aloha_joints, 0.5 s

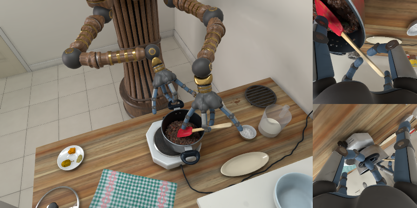R joints 34 89 -90 113 46 -74 74, 795 -23 148, 69 14 -71, 69 14 71, 7, tips 0 -13 163, 123 0 174, 0 13 163, -116 0 177. L joints 14 98 -95 53 78 -64 4, 1028 68 184, 55 -3 -83, -63 64 -44, 23, tips 0 22 162, 127 0 171, 0 -21 162, -127 -1 171. Torso joints 137. Camera 1453 -260 1004, -62 13 -78, 30 95 -8
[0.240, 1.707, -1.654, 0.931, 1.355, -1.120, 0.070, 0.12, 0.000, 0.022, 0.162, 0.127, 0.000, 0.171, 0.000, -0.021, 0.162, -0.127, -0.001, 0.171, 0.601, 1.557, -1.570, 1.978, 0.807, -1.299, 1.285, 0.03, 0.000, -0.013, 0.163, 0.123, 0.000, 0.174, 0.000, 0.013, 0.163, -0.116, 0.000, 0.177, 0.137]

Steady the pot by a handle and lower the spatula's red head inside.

[0.245, 1.711, -1.651, 0.941, 1.354, -1.123, 0.074, 0.20, 0.000, 0.029, 0.162, 0.146, 0.000, 0.158, 0.000, -0.030, 0.163, -0.146, 0.000, 0.158, 0.601, 1.558, -1.569, 1.978, 0.809, -1.299, 1.284, 0.00, 0.000, -0.004, 0.156, 0.129, 0.000, 0.170, 0.000, 0.002, 0.155, -0.117, 0.000, 0.177, 0.137]
